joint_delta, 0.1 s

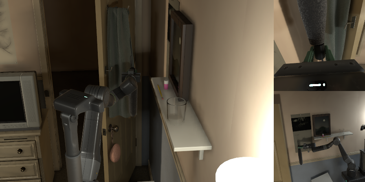R joints 21 36 67 -42 -18 41, 792 -277 1392, 99 -15 0, 15 99 1, 33. Torso joints 525. Camera -1174 -142 2156, 91 -7 -41, -8 -100 0

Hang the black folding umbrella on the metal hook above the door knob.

R505563475475435514490
